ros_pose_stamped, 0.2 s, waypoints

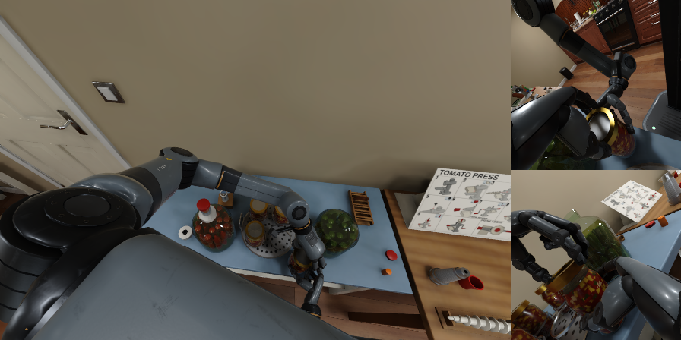R 319 -67 60, 60 77 -22, 79 -61 0, 70, tips 16 4 124, 28 90 125, 6 91 124, -13 42 57. L 323 -60 142, -1 1 -100, 39 92 0, 65, tips 17 -7 124, 27 -88 125, 6 -89 125, -14 -43 56. Base. Head 25 53. Camera 117 32 834, 55 25 -80, 42 -91 0
right_pose: {position: {x: 0.3186, y: -0.0666, z: 0.0602}, orientation: {x: -0.701, y: -0.342, z: -0.561, w: 0.277}}
right_gripper: {position: 0.0703}
right_thumb: {thumb_x: 0.0164, thumb_y: 0.0038, thumb_z: 0.1237}
right_index: {index_x: 0.0275, index_y: 0.0902, index_z: 0.1247}
right_middle: {middle_x: 0.0056, middle_y: 0.0908, middle_z: 0.1243}
right_ring: {ring_x: -0.0135, ring_y: 0.0421, ring_z: 0.0566}
left_pose: {position: {x: 0.3231, y: -0.0598, z: 0.1415}, orientation: {x: -0.198, y: -0.980, z: -0.002, w: 0.008}}
left_gripper: {position: 0.0652}
left_thumb: {thumb_x: 0.0168, thumb_y: -0.0069, thumb_z: 0.1238}
left_index: {index_x: 0.0274, index_y: -0.0884, index_z: 0.1248}
left_middle: {middle_x: 0.0056, middle_y: -0.0888, middle_z: 0.1246}
left_ring: {ring_x: -0.0136, ring_y: -0.0431, ring_z: 0.0562}
base: {forward: 0.0000, left: 0.0000, turn_left: 0.000}
head: {pan: 0.435, tilt: 0.926}

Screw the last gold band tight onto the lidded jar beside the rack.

right_pose: {position: {x: 0.3191, y: -0.0675, z: 0.0601}, orientation: {x: -0.700, y: -0.338, z: -0.563, w: 0.280}}
right_gripper: {position: 0.0559}
right_thumb: {thumb_x: 0.0197, thumb_y: 0.0438, thumb_z: 0.1174}
right_index: {index_x: 0.0266, index_y: 0.0718, index_z: 0.1239}
right_middle: {middle_x: 0.0056, middle_y: 0.0723, middle_z: 0.1214}
right_ring: {ring_x: -0.0133, ring_y: 0.0414, ring_z: 0.0570}
left_pose: {position: {x: 0.3232, y: -0.0598, z: 0.1344}, orientation: {x: -0.198, y: -0.980, z: -0.003, w: 0.009}}
left_gripper: {position: 0.0509}
left_thumb: {thumb_x: 0.0198, thumb_y: -0.0449, thumb_z: 0.1169}
left_index: {index_x: 0.0264, index_y: -0.0685, index_z: 0.1238}
left_middle: {middle_x: 0.0056, middle_y: -0.0688, middle_z: 0.1208}
left_ring: {ring_x: -0.0135, ring_y: -0.0432, ring_z: 0.0562}
